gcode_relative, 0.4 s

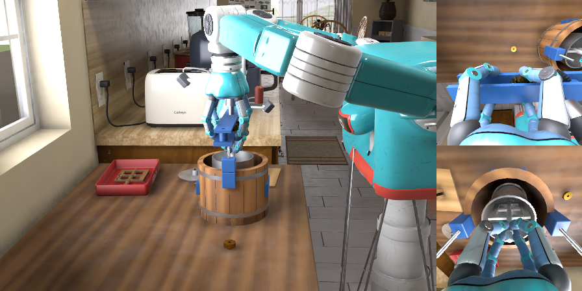R 426 -29 172, 1 -1 -100, 80 60 1, 6, tips 0 -9 122, 10 0 122, 0 10 123, -10 0 122. L 436 197 271, 0 -3 -100, 61 -79 2, 47, tips 0 30 122, 30 0 121, 0 -29 122, -29 0 122. Base. Camera 428 1207 534, 3 -96 -28, -100 -2 -3

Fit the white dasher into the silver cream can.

T1 G91 G1 X-11.9 Y1.7 Z-0.7 A-0.6 B-5.0 C0.1 S0.0
T2 G91 G1 X0.0 Y0.0 Z0.0 A0.0 B0.0 C0.0 S31.7
